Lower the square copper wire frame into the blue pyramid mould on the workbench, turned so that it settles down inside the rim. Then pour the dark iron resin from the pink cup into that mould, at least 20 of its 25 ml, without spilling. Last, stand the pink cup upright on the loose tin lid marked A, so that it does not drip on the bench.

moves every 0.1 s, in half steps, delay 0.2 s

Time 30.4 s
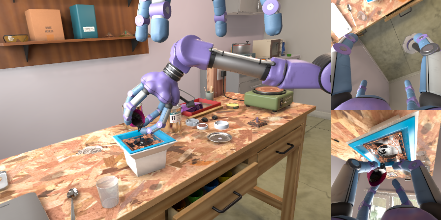C517 R473562432435576502455463419065t500456679i539500678m500541678r455504680 L512496351500600500553500585195t500610679i610500679m500390679r390500679

R505496496513490517500
R503496497513492518500
R505496496513492518500
R505496496513492518500
R504494499512494521500
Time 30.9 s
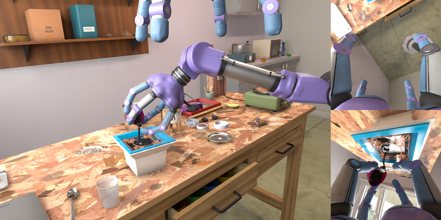C517 R474561431425566504468469410065t500456679i539500678m500541678r455504680 L512496351500600500553500585195t500610679i610500679m500390679r390500679

R505494496512494521500
R505494496512494521500
R505494496514496520500
R505496496513496518500
R503496497511496517500
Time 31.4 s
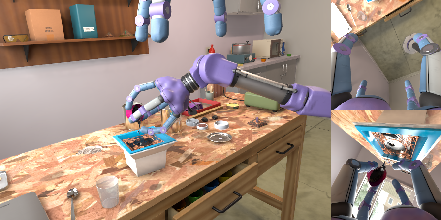C517 R475559431414550507479476405065t500456679i539500678m500541678r455504680 L512496351500600500553500585195t500610679i610500679m500390679r390500679

R502496499510496515500
R502498499507498512500
R502498499505498507500
hold
R500500500501500502500
